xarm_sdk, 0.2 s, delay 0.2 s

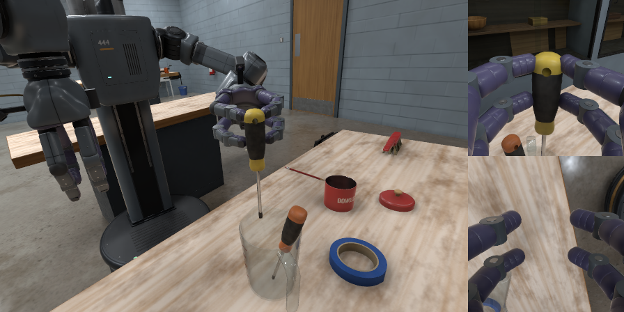R 662 -210 266, 0 0 -100, -100 7 0, 48, tips 22 -33 176, 22 33 176, -22 33 176, -22 -34 176. L 846 38 345, 88 -47 -8, -47 -88 -1, 19, tips 22 20 175, 22 -18 174, -22 -22 175, -22 23 175. Camera 1136 -190 454, -78 49 -40, 56 82 -8
right.set_servo_cartesian([661.9, -210.4, 265.8, -179.8, 0.0, -94.3])
right.set_gripper_position(267)
right.move_thumb(22.1, -33.4, 176.0)
right.move_index(22.1, 33.4, 175.8)
right.move_middle(-22.1, 33.4, 175.8)
right.move_ring(-22.1, -33.7, 175.7)
left.set_servo_cartesian([846.4, 37.7, 344.5, -173.8, -85.6, -34.1])
left.set_gripper_position(106)
left.move_thumb(22.1, 20.2, 174.6)
left.move_index(22.1, -18.0, 174.2)
left.move_middle(-22.1, -22.0, 174.8)
left.move_ring(-22.1, 22.6, 174.5)

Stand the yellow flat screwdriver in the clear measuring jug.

right.set_servo_cartesian([662.0, -210.0, 265.8, -179.8, 0.0, -94.3])
right.set_gripper_position(265)
right.move_index(22.1, 33.3, 176.4)
right.move_middle(-22.1, 33.3, 176.4)
right.move_ring(-22.1, -33.4, 176.4)
left.set_servo_cartesian([845.6, 37.5, 278.7, -181.9, -85.8, -26.2])
left.set_gripper_position(22)
left.move_thumb(22.1, 4.3, 168.1)
left.move_index(22.1, 3.8, 164.5)
left.move_middle(-22.1, 2.0, 165.1)
left.move_ring(-22.1, -3.3, 163.6)
